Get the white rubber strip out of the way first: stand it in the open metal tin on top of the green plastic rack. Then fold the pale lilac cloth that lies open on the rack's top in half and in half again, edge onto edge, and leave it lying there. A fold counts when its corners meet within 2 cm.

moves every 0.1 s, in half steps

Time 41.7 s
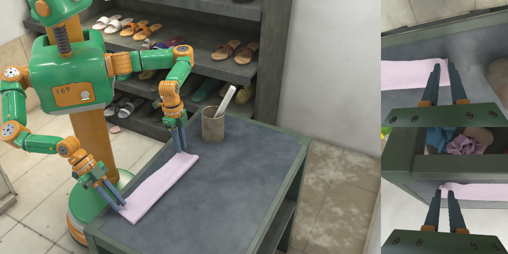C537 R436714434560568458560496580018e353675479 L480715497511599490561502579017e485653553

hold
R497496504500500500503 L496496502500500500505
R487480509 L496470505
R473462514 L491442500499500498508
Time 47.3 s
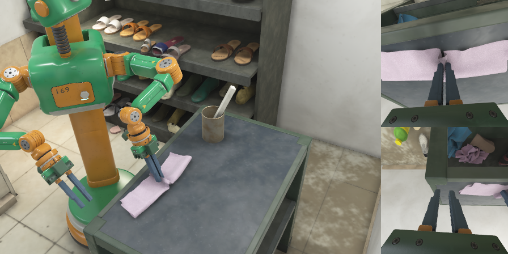C537 R412706432560568458560496580018e331674479 L464718465530592477560500580005e474647518

L499504503501500502495
hold
L501504502500500500500
hold
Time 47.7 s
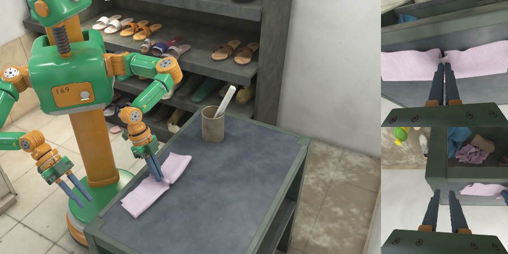C537 R412706432560568458560496580018e331674479 L464718465530593477560500580003e474647518

hold
L506476503
L510448506
L513426507
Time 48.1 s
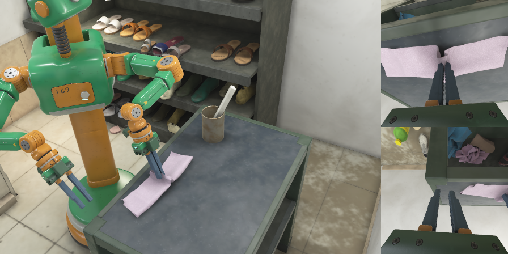C537 R412706432560568458560496580018e331674479 L465713465530593477560501580003e475646520

L517420511
L524422519
L531428529
L538436538502500499500
